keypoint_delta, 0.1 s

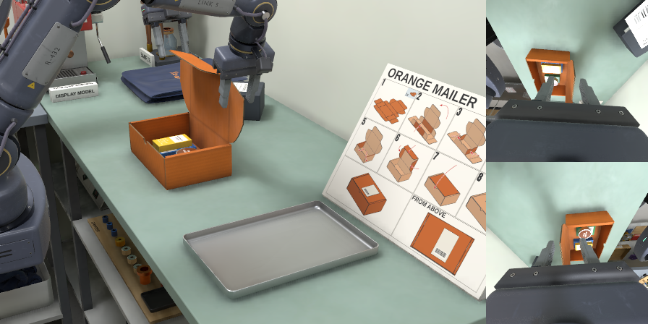R -14 428 1265, -15 93 33, -89 2 -45, 50. L -171 405 1560, 18 93 -32, 89 -1 45, 50. Base. Camera 625, 0 41 91, 100 0 0

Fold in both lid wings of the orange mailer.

R498507502501499501501500501 L511525492500500500500500500 B500500500
